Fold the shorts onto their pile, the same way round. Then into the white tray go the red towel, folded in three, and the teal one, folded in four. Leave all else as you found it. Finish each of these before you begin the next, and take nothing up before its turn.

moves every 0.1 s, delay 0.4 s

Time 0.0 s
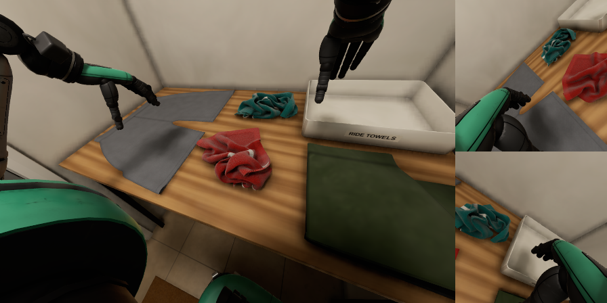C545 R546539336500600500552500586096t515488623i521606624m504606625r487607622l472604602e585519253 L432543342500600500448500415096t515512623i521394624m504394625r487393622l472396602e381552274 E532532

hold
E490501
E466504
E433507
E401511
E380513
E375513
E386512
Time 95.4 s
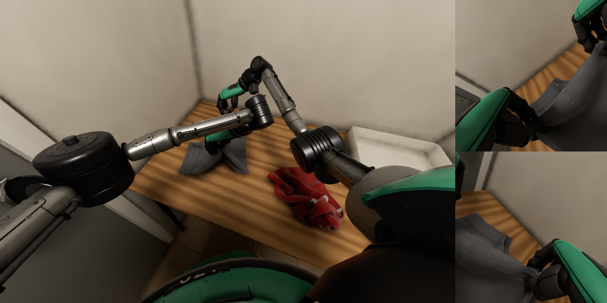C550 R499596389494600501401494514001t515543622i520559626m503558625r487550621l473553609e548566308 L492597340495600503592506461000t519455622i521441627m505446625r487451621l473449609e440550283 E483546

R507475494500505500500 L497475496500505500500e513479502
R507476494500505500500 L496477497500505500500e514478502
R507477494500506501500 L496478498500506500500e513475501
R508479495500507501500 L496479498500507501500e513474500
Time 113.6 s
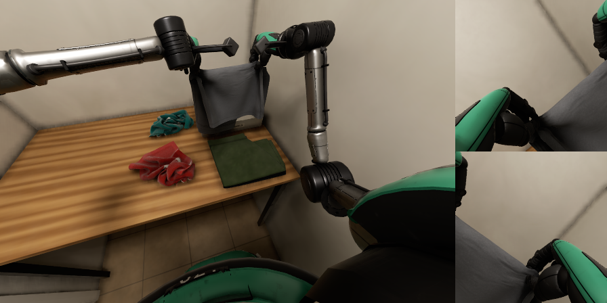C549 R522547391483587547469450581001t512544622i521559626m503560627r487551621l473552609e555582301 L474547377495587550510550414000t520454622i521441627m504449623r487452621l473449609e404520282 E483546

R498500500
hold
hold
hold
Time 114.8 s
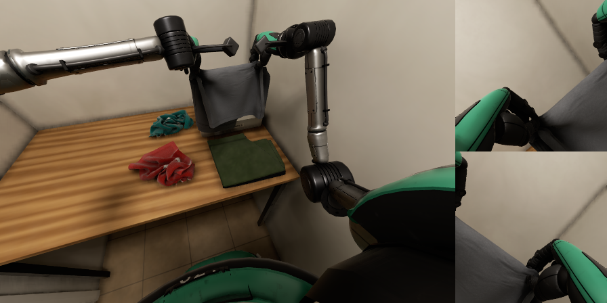C549 R522547391483586547469450581001t512543622i521559626m503560627r487551621l473552609e554582301 L474547377494587550510550414000t520454622i521441627m504449623r487452621l473449609e404520282 E483546

hold
hold
hold
hold
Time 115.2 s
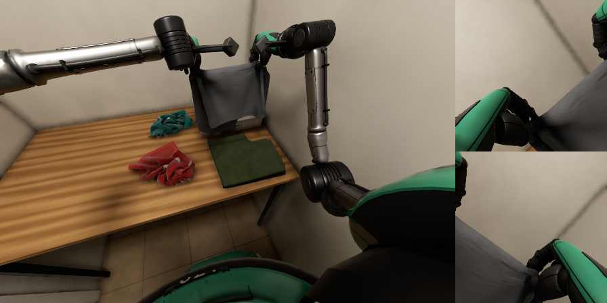C549 R522547391483586547469450581001t512543622i521559626m503560627r487551621l473552609e554582301 L474547377494587550510550414000t520454622i521441627m504449623r487452621l473449609e404520282 E483546

hold
hold
hold
hold
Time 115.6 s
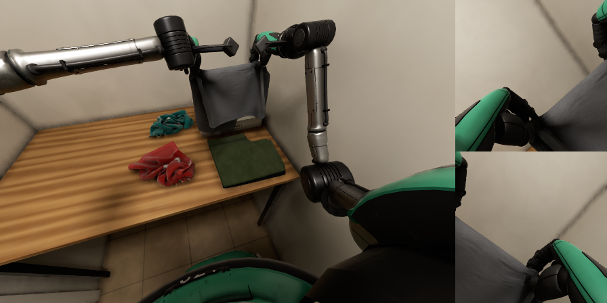C549 R522547391483586547469450581001t512543622i521559626m503560627r487551621l473552609e554582301 L474547377494587550510550414000t520454622i521441627m504449623r487452621l473449609e404520282 E483546

hold
hold
hold
hold
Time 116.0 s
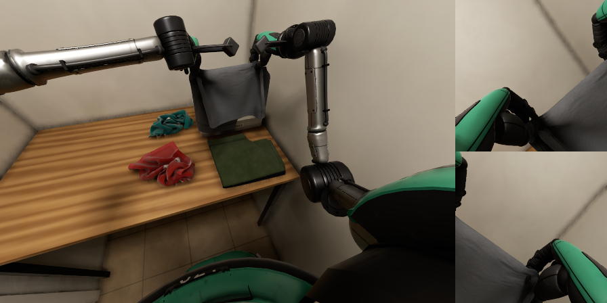C549 R522547391483586547469450581001t512543622i521559626m503560627r487551621l473552609e554582301 L474547377494587550510550414000t520454622i521441627m504449623r487452621l473449609e404520282 E483546

hold
hold
hold
hold
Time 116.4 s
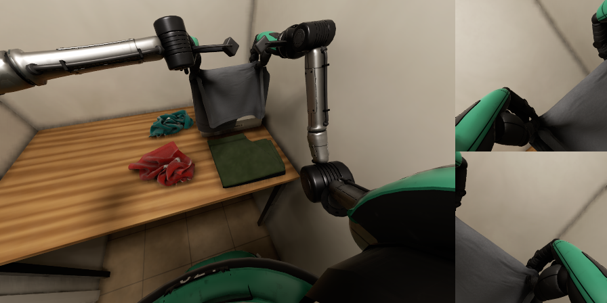C549 R522547391483586547469450581001t512543622i521559626m503560627r487551621l473552609e554582301 L474547377494587550510550414000t520454622i521441627m504449623r487452621l473449609e404520282 E483546

hold
hold
hold
hold
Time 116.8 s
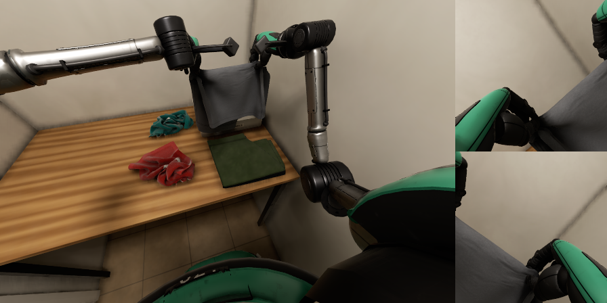C549 R522547391483586547469450581001t512543622i521559626m503560627r487551621l473552609e554582301 L474547377494587550510550414000t520454622i521441627m504449623r487452621l473449609e404520282 E483546

hold
hold
hold
hold
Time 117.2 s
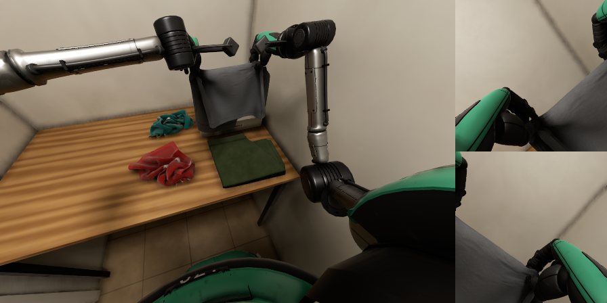C549 R522547391483586547469450581001t512543622i521559626m503560627r487551621l473552609e554582301 L474547377494587550510550414000t520454622i521441627m504449623r487452621l473449609e404520282 E483546

hold
R498501502
R498501505 L498502505
R498501510 L498502509
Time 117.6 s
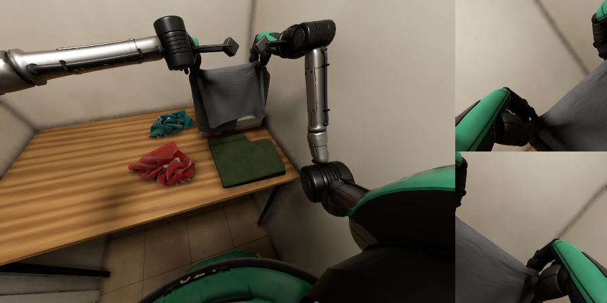C549 R522547391483586547469450581001t512543622i521559626m503560627r487551621l473552609e554582301 L474547377494587550510550414000t520454622i521441627m504449623r487452621l473449609e404520282 E483546

R498501515 L498501514
R498502519500501500500 L499501518
R498502522 L498502522
R498502524 L498502523
R498502524 L498502523
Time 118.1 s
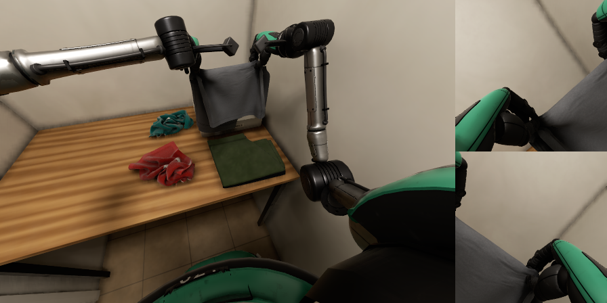C549 R522547393483586547469450581001t512543622i521559626m503560627r487551621l473552609e554581302 L474547379494587550510550414000t520454622i521440627m504449623r487452621l473449609e405520282 E483546

R498502523500501500500 L498503522
R498502521 L499503520e529495509
R498503520 L499502519e528497508
R498503518 L498501518e528498508
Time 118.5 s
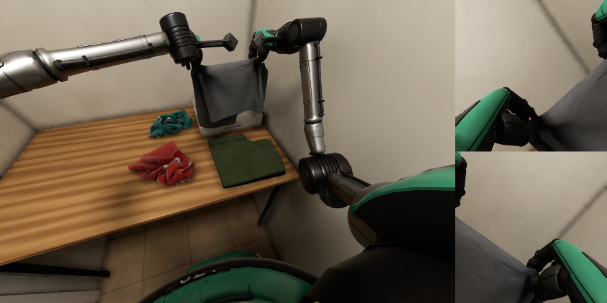C549 R522547401483587547470450581001t512543622i521559626m503560627r487551621l473552609e553578306 L474547387494587549510550414000t520454622i521440627m504449623r487452621l473449609e410521285 E483546

R498504517 L498505517
R498503517 L498503516
R498506516 L498506514500500500500
R498511514 L497510513
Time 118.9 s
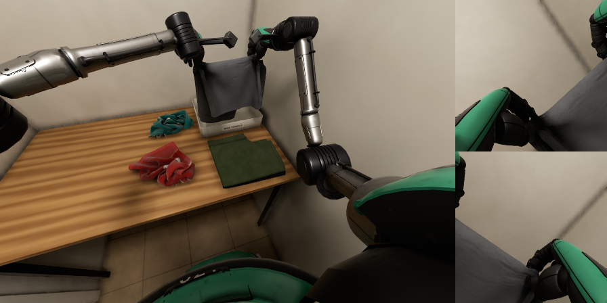C549 R522547410484587547470450581001t512543622i521559626m503560627r487551621l473552609e551573309 L474548396494587550510550414000t520454622i521440627m504449623r487452621l473449609e417522287 E483546

R498515514 L497516513
R498520513 L498520512
R498522511 L498522511
R499523507 L498523507
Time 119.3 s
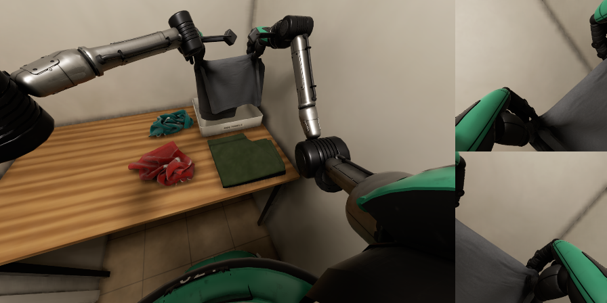C549 R522549417483587547470450581001t512543622i521559626m503560627r487551621l473552609e549570312 L474549403494587549510550414000t520454622i521440627m504449623r487452621l473449609e423523289 E483546

R500521503 L500521502
R500520498 L500520498
R501519495 L501519495
R502520492 L502520492e505510500
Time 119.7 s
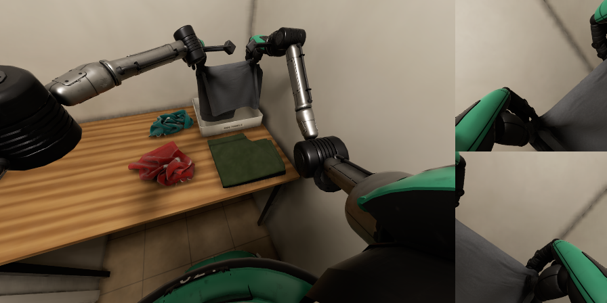C549 R522556422484587547470450581001t512543622i521559626m503560627r487551621l473552609e549570311 L474556408494587549510550414000t520454622i521440627m504449623r487452621l473449609e429528290 E483546

R503520490 L502520490
R503519489 L502519489
R503519489 L502518488
R503518489 L502518488
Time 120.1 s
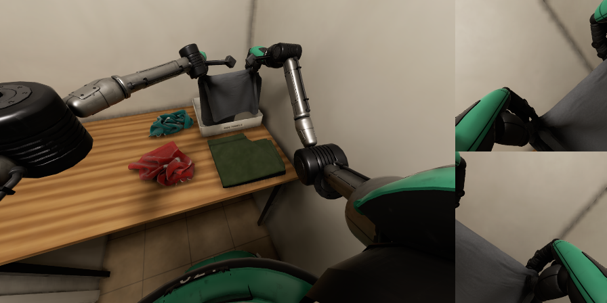C549 R523564421484586547470450581001t512543622i521559626m503560627r487551621l473552609e550575308 L475565407495587550510550414000t520454622i521440627m504449623r487452621l473449609e429532291 E483546

R503517489 L502517488
R503517488 L502517488
R503517487499501500500 L503517487
R503517486 L503516486
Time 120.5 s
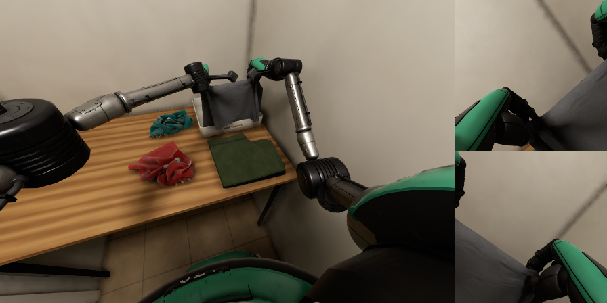C549 R524572417484586548470450581001t512543622i521559626m503560627r487551621l473552609e552581303 L477573402495587550510550414000t520454622i521440627m504449623r487452621l473449609e425537290 E483546

R503516486 L503515485e505502501
R503514486 L503513485e505500501
R503511485 L503511485
R504510484 L504510484
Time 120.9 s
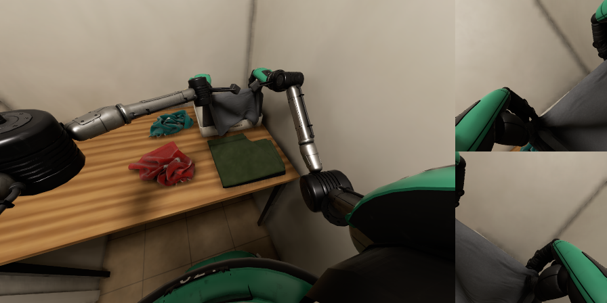C549 R526579411484586548471450581001t512543622i521559626m503560627r487551621l473552609e554587296 L479579397495587550510550414000t520454622i521440627m504449623r487452621l473449609e422540289 E483546

R504508483 L504509483
R504507482 L504508482500500500500
R504507482e513509477 L504507482
R504508482 L504507482
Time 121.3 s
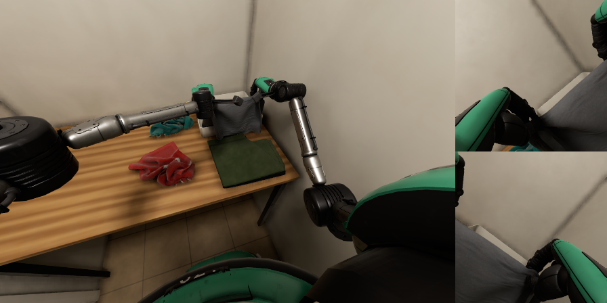C549 R528584404484587547471450582001t512543622i521559626m503560627r487551621l473552609e557591289 L481585390495587550510550414000t520454622i521441627m504449623r487452621l473449609e419542288 E483546

R504508482 L504507482e508499503
R504507482 L504507482e508498503
R504506482 L504506482
R504506484 L504506484
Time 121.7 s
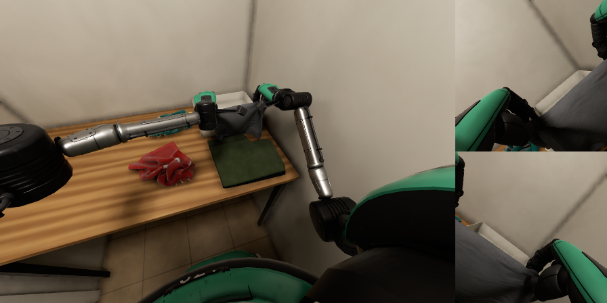C549 R531587396484586548471450581001t512543622i521559626m503560627r487551621l473552609e559595282 L483587382495586550510550414000t520454622i521441627m504449623r487452621l473449609e415544286 E483546

R503506486 L503505486
R502504490 L502504489
R500503493 L500504493
R499503497 L499503497
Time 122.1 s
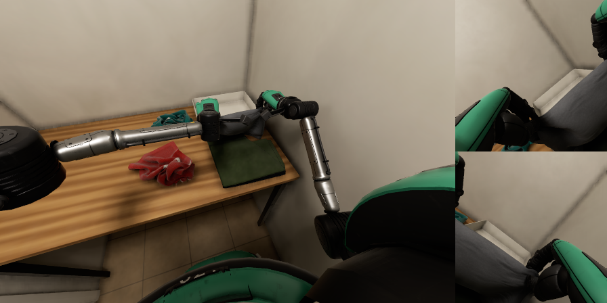C549 R533589388484587547471450581001t512543622i521559626m503560627r487551621l473552609e562598274 L486590373494587550510550414000t520454622i521441627m504449623r487452621l473449609e413545285 E483546

hold
hold
hold
hold
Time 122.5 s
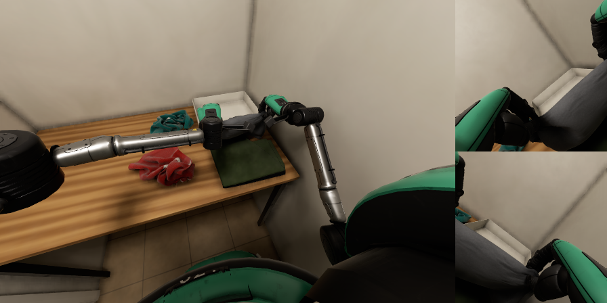C549 R535591383484587547471450581001t512543622i521559626m503560627r487551621l473552609e563599269 L487591368494587550510550414000t520454622i521441627m504449623r487452621l473449609e412546285 E483546

hold
hold
R497502502 L498502502
hold
R498502502
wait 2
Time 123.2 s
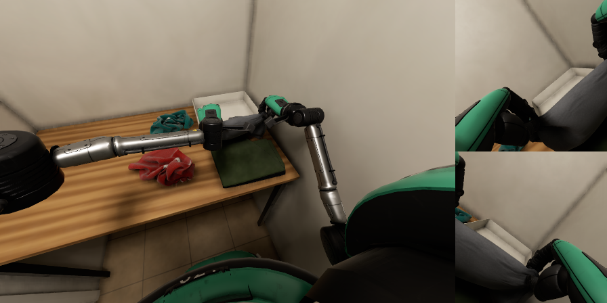C549 R535591382484587547471450582001t512543622i521559626m503560627r487551621l473552609e563599269 L487591368494587550510550414000t520454622i521441627m504449623r487452621l473449609e412546285 E483546

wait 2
R499503499 L498502499
R500504496 L499504496
R501505492 L501505493
R502506490 L502506491
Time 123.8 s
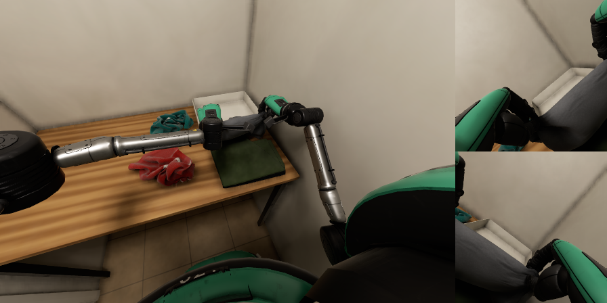C549 R535591383484587547471450582001t512543622i521559626m503560627r487551621l473552609e563599269 L487591368494587550510550414000t520454622i521440627m504449623r487452621l473449609e412546285 E483546

R502508488 L503507488e514500505
R503509487 L503509487
R503510487 L503509487
R503510487500500501500 L503510487
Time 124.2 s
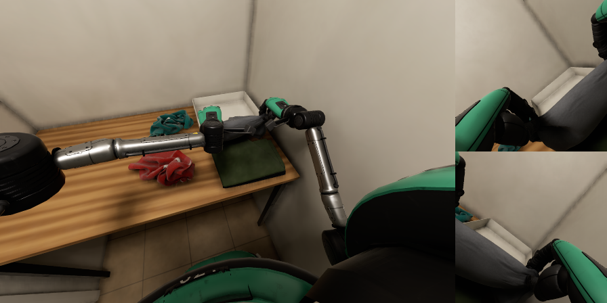C549 R536592380484587547471450581001t512543622i521559626m503560627r487551621l473552609e564599267 L488592366494587550510550414000t520454622i521441627m504449623r487452621l473449609e412547285 E483546

R503510487 L503510487
R503510487 L503510487
R502511487 L502510487
R502511487 L502511487
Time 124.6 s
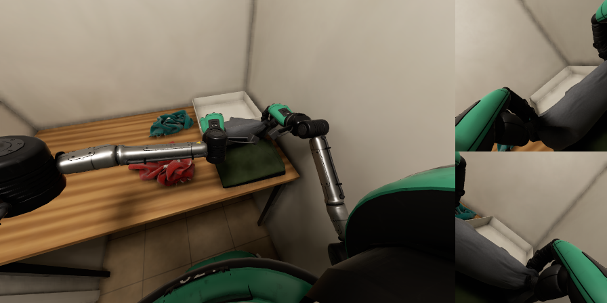C549 R537596375483586547471450581001t512543622i521559626m503560627r487551621l473552609e565600260 L490596360494587550510550414000t520454622i521441627m504449623r487452621l473449609e412548284 E483546

R502511488 L502512488e517504505
R502512488 L502512488501500500500
R502513488500500500500e509495476 L502512489
R502513488501500500500e509494475 L502513489501500500500
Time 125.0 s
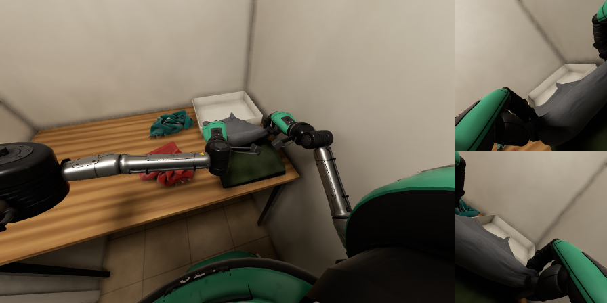C549 R539599369483586548471449581001t512543622i521559626m503560627r487551621l473552609e566601252 L492599354494587550510550414000t520454622i521441627m504449623r487452621l473449609e412551284 E483546

R502513489501500500500e511493476 L502513488501500501500
R501514489501500501500 L502513488501500501500
R501514489501500501500 L502513489502500500500
R502514489501500500500 L502514489
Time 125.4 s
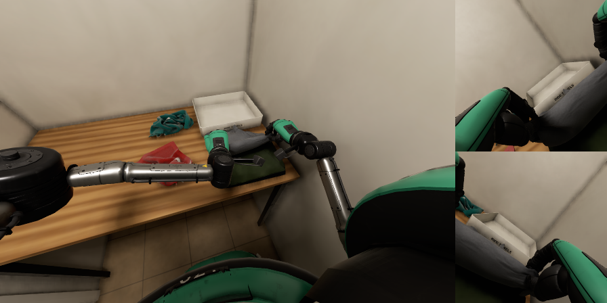C549 R541604363483586548471449581001t512543622i521559626m503560627r487551621l473552609e566600244 L493604349494586551510551415000t520454622i521441627m504449623r487452621l473449609e413553283 E483546

R501514489501500500500 L502514489501500500500
R501514489502500500500 L502514489502500500500
R501513489 L502515489
R501513489501500501500 L502514489501500500500e520508503
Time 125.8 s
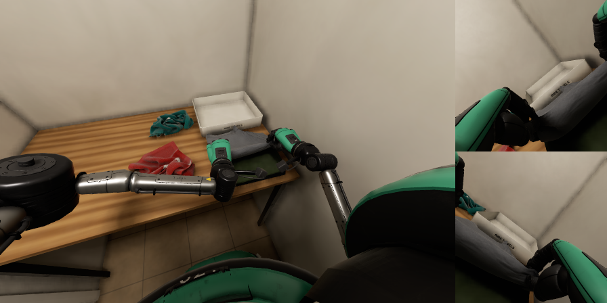C549 R543609358482585550472447580001t512543622i521559626m503560627r487551621l473552609e567599236 L495609344494585553510553416000t520454622i521441627m504449623r487452621l473449609e415556283 E483546

R501514489501500501500 L501514489501500501500
R501515489501500500500 L502514490502500500500
R501514489502500500500 L502514490502500500500
R501514490 L502514489e519516496
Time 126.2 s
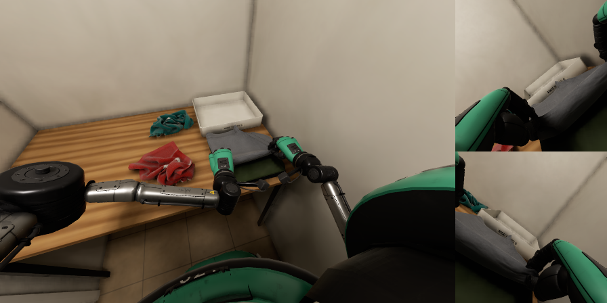C549 R544614353481583552472445579001t512543622i521559626m503560627r487551621l473552609e568597229 L496615339494584554510555417000t520454622i521440627m504449623r487452621l473449609e417560282 E483546

R500512491501500501500 L501514490501500500500e517518494
R499510492 L500512492e516517494
R499509494501500500500 L499510494501500500500e515515495
R498506497 L499507496e515513496
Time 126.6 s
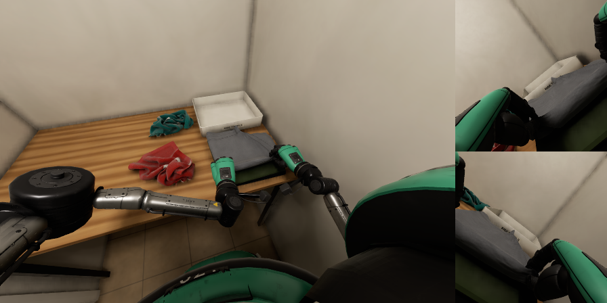C549 R546620348481582554472443577001t512543622i521559626m503560627r487551621l473552609e571594223 L498620334493582557509557418000t520454622i521440627m504449623r487452621l473449609e419563281 E483546

R498504498 Le515509498
hold
L498503501500500500500
hold
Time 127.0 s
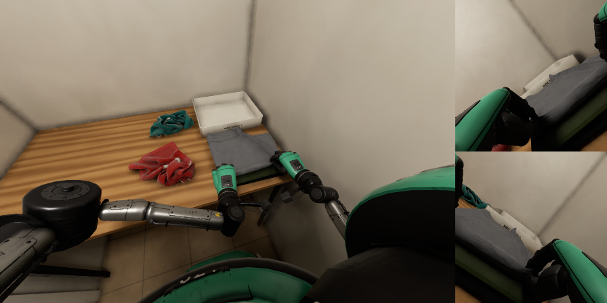C549 R546624345480581555473441576001t512543622i521559626m503560627r487551621l473552609e574591220 L499624331493581558509559419000t520453622i521440627m504449624r487452621l473449609e420569278 E483546

L499502500
hold
hold
L498502501
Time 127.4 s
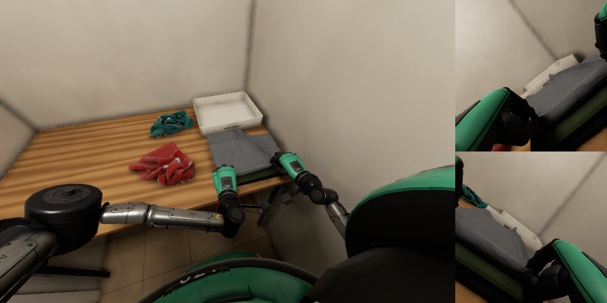C549 R546625345480581556473441576001t512543622i521559626m503560627r487551621l473552609e575590220 L499625331493581558509559420000t520453622i521440627m504449624r487452621l473449609e420571277 E483546

hold
R497500500 L498501501499500500500
R497499500498499499500 L499500500498500500500
R497498500497499499500 L499499499497500500500
R497497499496500498500e509495497 L499498499496500500500
R498498497496500498500 L499499498496500499500
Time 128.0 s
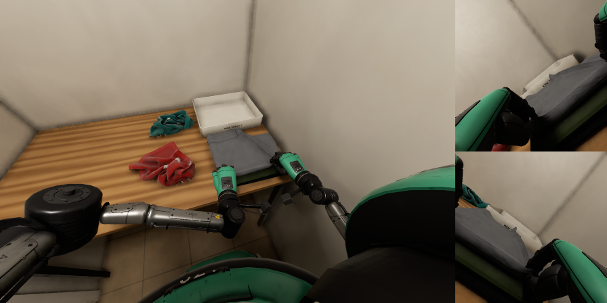C549 R546625345480581556473441576001t512543622i521559626m503560627r487551621l473552609e575590220 L499624331493581558509559420000t520453622i521440627m504449624r487452621l473449609e420571277 E483546

R498499496497500498500 L499500497496500499500
R499499496497500499500 L499500496
R499500495497500499500 L499501495498499500500
R499501494498500499500 L500502494497499500500
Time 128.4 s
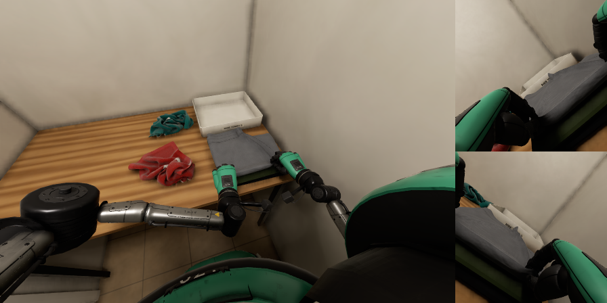C549 R546623344481583552472445578001t512543622i521559626m503560627r487551621l473552609e573590219 L499623330493583555509555417000t520453622i521440627m504449624r487452621l473449609e419570277 E483546

R499501494498500499500 L501502494
R499501494 L500502494
R499501495e516487493 L500502494499500500500
R499501496499500500500 L499502495
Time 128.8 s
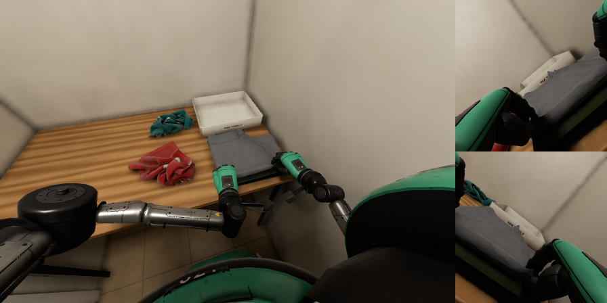C549 R547623342482586549471448581001t512543622i521559626m503560627r487551621l473552609e572591218 L499623328493586551510552415000t520453622i521440627m504449624r487452621l473449609e418570277 E483546

R498502497 L499502497
R497502498
L499502500
hold
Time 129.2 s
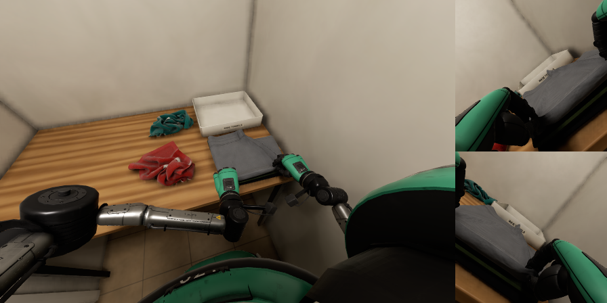C549 R548623339483586547471450581001t512543622i521559626m503560627r487551621l473552609e571589215 L500623325493587550510550414000t520453622i521440627m504449624r487452621l473449609e419571276 E483546

hold
Rt508533482 L498502500t501470481m501508496
Rt506523489i499482493m501490495r500504501l499504500 Lt499480488i499520491m500502498r500495501l499496500
Rt504501498i500496497m501500497r500509500l499511500 Lt497502499i500505497m500492501r500489501l499489501
Rt503486502i500507499m501506498r500514500l500515500 Lt495518502i499494498m499486501r500485501l498484500
Rt503483502i500509499m500507499r501509499 Lt494521503i499493499m500485502r501490499l500490500
Rt502483502i500510500r500508500l501507500 Lt496519502i499491500r500491499l501493499
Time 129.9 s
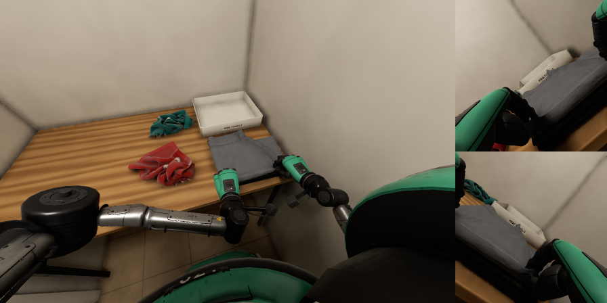C549 R548623338483587547471450582001t512543622i521559626m503560627r487551621l473552609e571589214 L500623324493586550510550414000t520453622i521440627m504449624r487452621l473449609e419571276 E483546

Rt500493501i500504501 Lt498508501i500497500m500497500l501496500
Rt500499500i500500501l500502500 Lt500501500
Rt499502500r500501500 Lt501498500
Rm500499500
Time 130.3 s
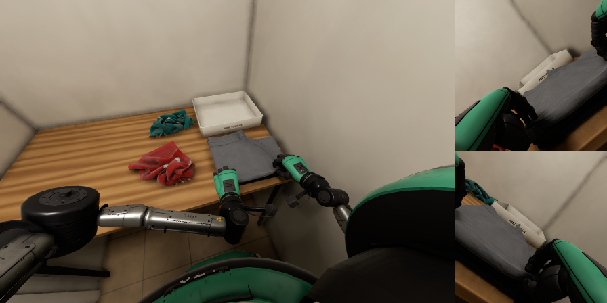C549 R548623338483587547471450582017t515532624i521564625m504565625r487563621l472566610e571589214 L500623324493587550510550414016t516467624i521436625m504436625r487438622l471435610e419571276 E483546

Rt500501500 Lt500499500
hold
R497501501
hold
hold
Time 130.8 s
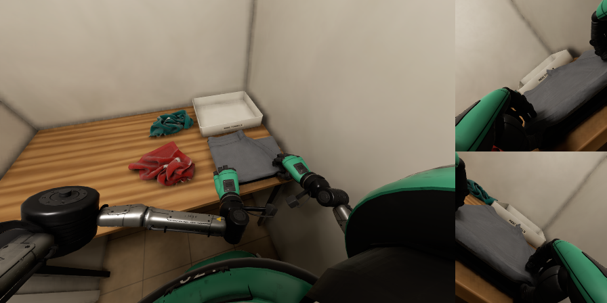C549 R548623338483587547471450582025t515527624i521567626m504567625r487567621l473569610e571589214 L500623324493587550510550414026t515474624i521433625m504433625r487433621l472431610e419571276 E483546

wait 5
R498500498499500499500t500499500i500501499m500502500r500501500l500501500 L500500497499501499500t500501500i500499500m500499500r500499500l500498500
R499498494498500498500t500497500i500503499m500503500r500503500l500503500 L501499493498501499500t500503500i500496500m500497500r500496500l500496500e514500504
R499496490496499498500m500504500r500503500l500504500 L501497490496500499500m500497500
R499493490495499498500t500497500i500503500r500503500 L501494490495500499500t500503500m500497500l500497500
R498488494493500497500t500497500i500503500m500503500r500503500l500503500e518488497 L500489494493500499500t500503500i500497500m500497500r500497500l500497500
R496484499492500497500t500497500i500503500m500503500r500503500l500503500e521491504 L498484499491500498500t500503500m500497500
R494480502491499497500t500496500i500504500m500504500r500504500l500503500e521496510 L496481502490500498500t500504500i500497500m500497500r500497500l500497500
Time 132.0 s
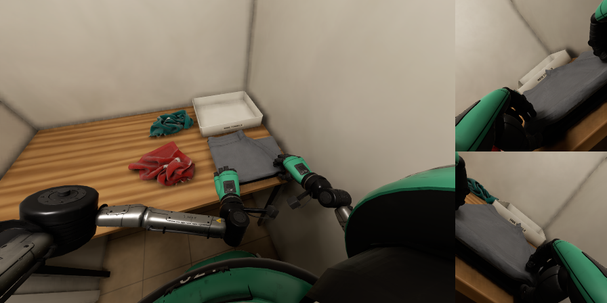C549 R549622336484588545470452583029t515525624i521569625m504569625r487569621l473571610e571588213 L501622322495588548510548413030t515475624i521431625m504431625r487430621l472428610e419571276 E483546

R493479503491499497500l500503500e518499514 L495479503490500499500i500498500m500497500r500498500l500497500
R493479503492500496500t500497500i500502500m500502500r500502500 L494479503491500499500t500503500i500498500r500497500l500497500
R492481504493500497500t500497500i500502500m500502500r500502500l500503500 L494480503493500499500i500497500m500498500l500497500
R491483505493500498500 L492483505494500499500i500498500m500498500
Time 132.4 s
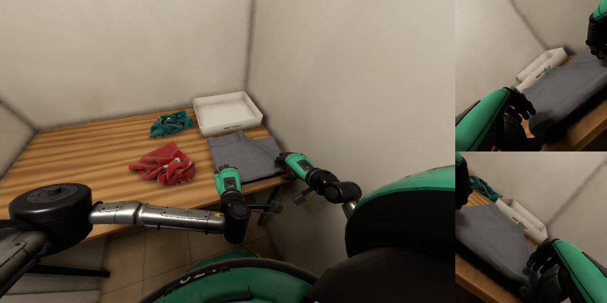C549 R549617333487592536469462587036t515521624i521573625m504573625r487573621l473575610e573587214 L502617319497592538511538408037t515479624i521427625m504427625r487427621l472425610e417569277 E483546

R489483507494499498500i500502500m500502500r500502500 L491484507494500499500t500502500i500498500m500498500r500498500
R488484510494499498500 L490485510494500499500e510490509
R486485513494500498500t500499500l500501500 L488485512494500499500i500499500m500499500l500499500
R485485514495500498500m500501500 L487485514495500499500
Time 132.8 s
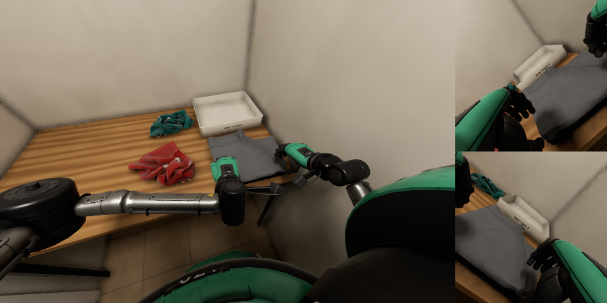C549 R547607334491596525467473591043t515518624i521576625m504576625r487576621l472579610e577590222 L500607319498596527511527404043t515482624i521424625m504424625r487424621l472421610e413566277 E483546

R485486515496500499500i500501500r500501500 L486486514496500500500t501501500i500499500m500499500r500499500
R485488515497500499500 L486489514497500500500
R486490514498500499500 L487491513498500500500
R488493511 L489494511
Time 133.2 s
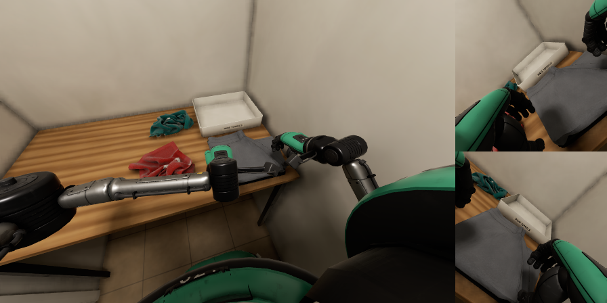C549 R543600338494598517467482592046t515516624i521577625m504578625r487578621l472580610e582592237 L496600323499598518511518402046t514484624i521423625m504423625r487422621l472420610e410562278 E483546

R490496508499499500500 L492496508499500499500
R501502502500500500500 L502503498500500500500
hold
hold
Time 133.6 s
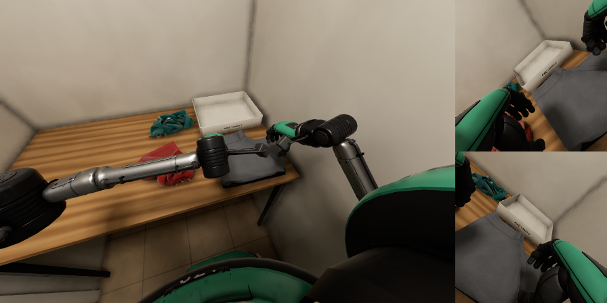C549 R539595343496599514467486593047t514516624i521578625m504578625r487579621l472580610e584592253 L491594329499599515511515402047t515484624i521422625m504422625r487421621l472420610e407560278 E483546

L499501501
hold
B500502499
B500510499
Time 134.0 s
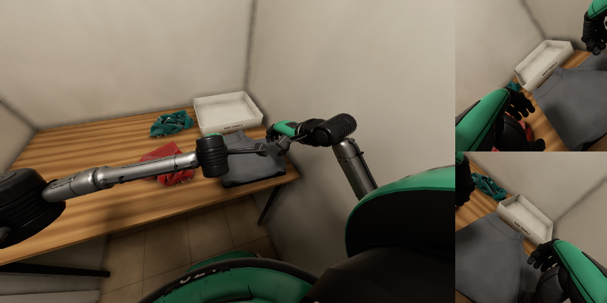C549 R539595343496599514467486593047t515516624i521578625m504578625r487579621l472580610e584592253 L492595328499599515511515402048t515484624i521422625m504422625r487421621l472420610e407560277 E483546

B501522500
B502535500
B503546500
B503554500
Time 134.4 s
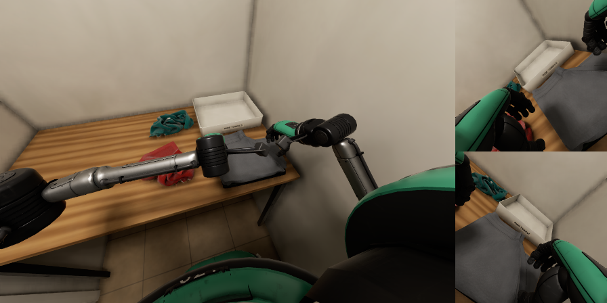C549 R539595343496599514467486593047t515516624i521578625m504578625r487579621l472580610e584592253 L491595328498599515511515402048t515484624i521422625m504422625r487421621l472420610e406560277 E483546

B503559500
R497501501 B503559500
B504557497
B504552497
